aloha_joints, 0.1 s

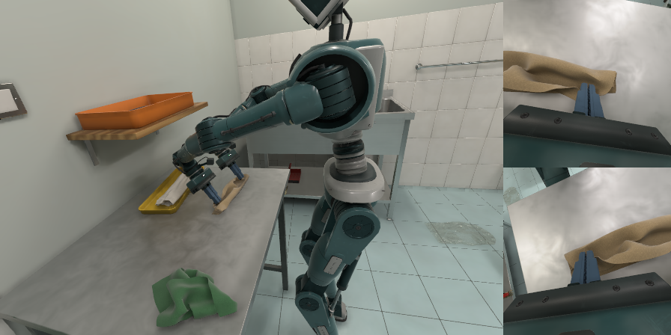R joints 74 22 -108 66 115 -83 -131, 410 -125 848, -56 12 -82, 20 98 1, 2. L joints 73 -1 -112 37 114 -94 -153, 446 70 845, -57 9 -82, 17 99 0, 2. Torso joints 471. Base. Camera 66 767 1330, 28 -86 -42, -96 -26 -10
[1.272, -0.013, -1.956, 0.649, 1.983, -1.646, -2.678, 0.02, 1.294, 0.390, -1.887, 1.149, 2.010, -1.448, -2.288, 0.02, 0.471, 0.000, 0.000, 0.000]

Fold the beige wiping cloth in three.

[1.266, -0.021, -1.957, 0.634, 1.979, -1.644, -2.683, 0.00, 1.291, 0.388, -1.888, 1.144, 2.009, -1.447, -2.290, 0.01, 0.471, 0.000, 0.000, 0.000]
